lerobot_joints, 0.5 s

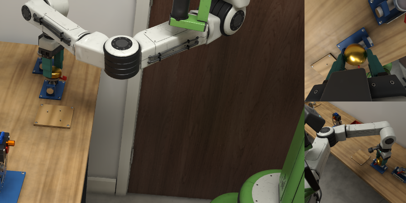R joints -55 80 85 88 -80 -94 -21, 834 81 84, 0 0 -100, -19 -98 0, 56. Torso joints 371. Camera 340 1433 936, 9 -83 -55, -97 -19 12
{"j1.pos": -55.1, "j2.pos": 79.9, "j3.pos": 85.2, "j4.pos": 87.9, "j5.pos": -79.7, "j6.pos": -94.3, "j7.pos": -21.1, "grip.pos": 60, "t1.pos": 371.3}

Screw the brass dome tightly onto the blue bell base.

{"j1.pos": -55.0, "j2.pos": 82.4, "j3.pos": 87.9, "j4.pos": 87.8, "j5.pos": -82.2, "j6.pos": -91.9, "j7.pos": 40.7, "grip.pos": 54, "t1.pos": 370.7}
